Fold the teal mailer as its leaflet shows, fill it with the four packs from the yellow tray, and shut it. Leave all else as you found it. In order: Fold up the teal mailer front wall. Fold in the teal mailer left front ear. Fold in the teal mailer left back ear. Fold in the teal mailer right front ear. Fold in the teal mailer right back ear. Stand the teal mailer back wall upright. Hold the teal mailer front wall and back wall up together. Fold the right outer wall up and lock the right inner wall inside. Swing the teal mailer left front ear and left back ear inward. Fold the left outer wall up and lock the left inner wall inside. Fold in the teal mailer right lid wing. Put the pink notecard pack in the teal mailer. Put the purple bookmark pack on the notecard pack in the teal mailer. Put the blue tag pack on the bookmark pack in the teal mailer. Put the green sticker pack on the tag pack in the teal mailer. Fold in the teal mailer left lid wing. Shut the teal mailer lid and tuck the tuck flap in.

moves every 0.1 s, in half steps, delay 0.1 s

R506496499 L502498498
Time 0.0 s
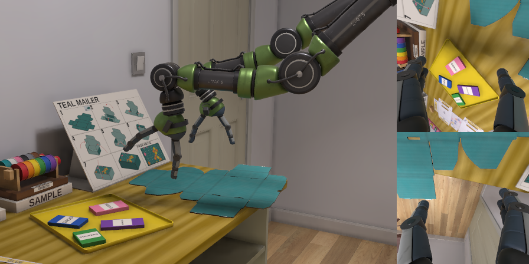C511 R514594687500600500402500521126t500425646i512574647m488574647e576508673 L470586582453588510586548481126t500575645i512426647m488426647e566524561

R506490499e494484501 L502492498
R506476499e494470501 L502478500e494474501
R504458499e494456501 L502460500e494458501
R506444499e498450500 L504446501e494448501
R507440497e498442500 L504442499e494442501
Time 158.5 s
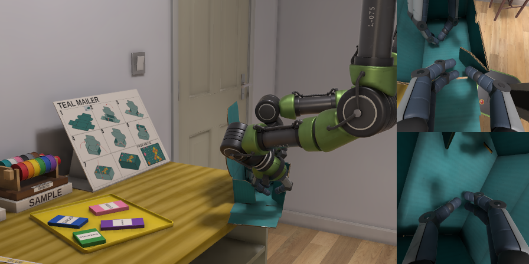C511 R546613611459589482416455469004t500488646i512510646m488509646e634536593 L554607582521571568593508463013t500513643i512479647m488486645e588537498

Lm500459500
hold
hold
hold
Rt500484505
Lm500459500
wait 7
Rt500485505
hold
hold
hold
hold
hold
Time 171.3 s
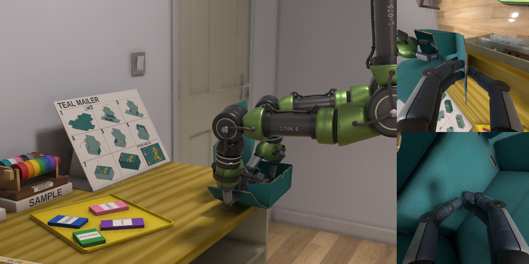C511 R544613611458589481417454469003t500489645i512510646m488509646e634536593 L528599557524568570460572443000t500513644i512496645m488498645e600536494

L536444563471496515500t500492497i500507497m500506497
L537452569471496515500
L538460573471496513500
L540470576471496513500m500507497
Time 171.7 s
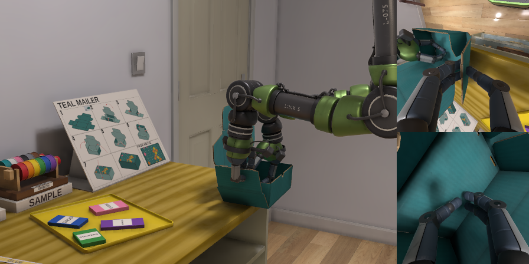C511 R544613611458589481417454469003t500489645i512510646m488509646e634536593 L533590566516580558456559432000t500512643i512496645m488497645e597536490

L537478571474496512500
L533486560478496511500
Rt500468505 L523492542485498506500
L514496525t500493498m500509496
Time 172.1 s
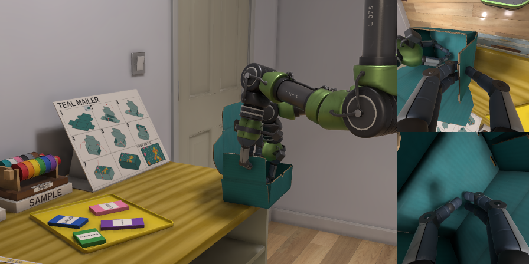C511 R544613611458589481417454469003t500489645i512510646m488509646e634536593 L538586577508588546455544423000t500512643i512496645m488496646e589537494

Rt500468506
hold
Rt500469506 L502500500500500500500
L502500500
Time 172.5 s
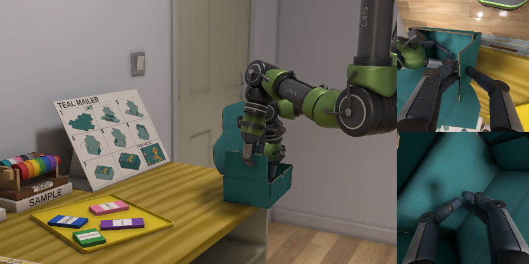C511 R544613611458589481417454469004t500489645i512510646m488509646e634536593 L540585580507590543454541421000t500512644i512496645m488497646e588537497

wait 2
R511524498496500497500t500470506 L501498504505502497500
R512524498494500499500 L501496508511502494500t500495498i500505498m500507496
R512524498490500500500 L500492514520502491500t500498499i500502499m500502498
R512524498488500502500 L499488520524504488500t500501500i500499500m500499500
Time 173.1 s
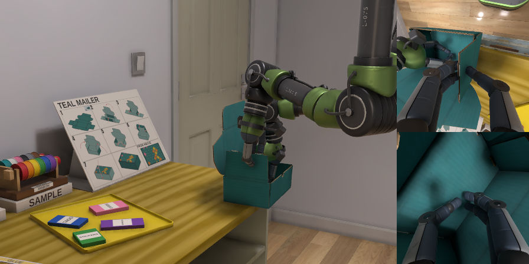C511 R544613611457588480417453470004t500489645i512510646m488509646e634536594 L540585581508589544454543422000t500513644i512496645m488497646e588537497

R512524498488500502500 L496486522531504485500t500502500i500498500m500498500
R512524498489500502500t500471506 L498486524536506482500t500499500i500499500m500499500
R511524498492500501500 L501490520542506479500t500500499i500499500m500499500
L503492519549508476500t500505500i500491500m500491500
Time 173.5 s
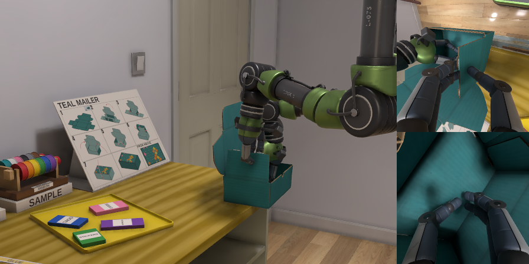C511 R544613611455586476418449472004t500489645i512510646m488509646e634536594 L540583584516581557457557430006t500516645i512494646m488494646e589537495

R511524496 L505496521553506474500t500507500i500487499m500486499
L506506523551506476500t500506500i500487499m500486498
Rt500472506 L502522512537504484500t500504500i500491499m500493500
L496536497519502493500t500507501i500494501m500495501
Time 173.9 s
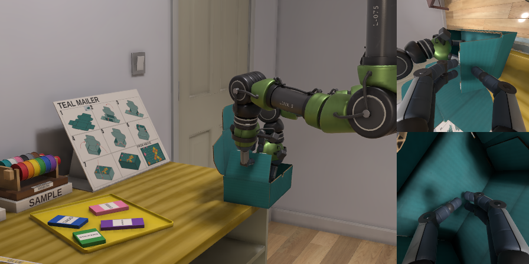C511 R544613611454585475419448473004t500489645i512510646m488509646e635536594 L541582587528560575463579450026t500525645i512482646m488482646e592537493

L492540487504500501500t500507501i500498501
L490538484493498505500t500511501i500497501m500495500
L490532488487498506500t500511501m500496500
L491526490483498507500t500514501i500495500m500494500
